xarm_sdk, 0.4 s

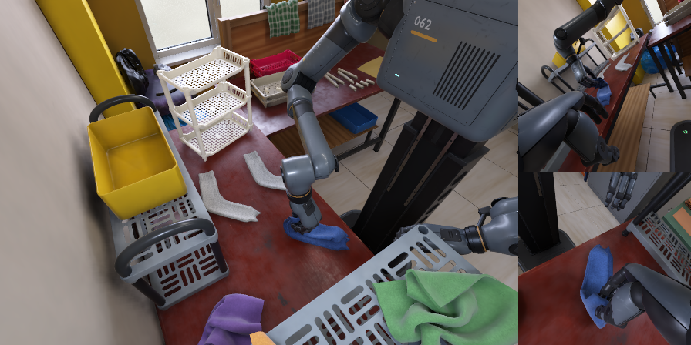R 382 -50 62, 10 -39 -92, -25 88 -40, 7, tips 17 34 124, 24 58 125, 6 57 125, -13 51 121. L 158 177 57, 18 -17 -97, -69 68 -25, 52, tips 17 -12 124, 27 -81 124, 6 -81 124, -16 -82 121. Base. Camera 669 255 743, -30 -59 -75, -87 49 -3
right.set_servo_cartesian([381.9, -50.4, 61.8, -156.4, -0.4, -164.1])
right.set_gripper_position(62)
right.move_thumb(16.8, 33.9, 123.6)
right.move_index(24.5, 57.8, 124.8)
right.move_middle(5.6, 56.9, 124.7)
right.move_ring(-12.9, 51.0, 121.3)
left.set_servo_cartesian([158.4, 177.4, 57.2, -165.6, 0.3, -134.8])
left.set_gripper_position(460)
left.move_thumb(17.0, -12.4, 123.6)
left.move_index(26.7, -80.9, 124.3)
left.move_middle(5.6, -81.0, 124.4)
left.move_ring(-15.7, -81.5, 121.1)
base.move(0.0, 0.0, 0.0)

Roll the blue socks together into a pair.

right.set_servo_cartesian([379.1, -36.1, 58.7, -142.7, -0.5, -158.6])
right.set_gripper_position(31)
right.move_thumb(17.0, 35.8, 123.6)
right.move_index(24.6, 56.5, 124.5)
right.move_middle(5.6, 56.1, 124.4)
right.move_ring(-13.2, 51.7, 121.3)
left.set_servo_cartesian([158.4, 177.5, 57.2, -165.6, 0.3, -134.8])
left.set_gripper_position(463)
left.move_thumb(17.1, -12.1, 123.5)
left.move_index(26.5, -81.0, 124.3)
left.move_middle(5.6, -81.1, 124.1)
left.move_ring(-16.0, -81.3, 121.1)
base.move(0.1, 0.0, 0.0)
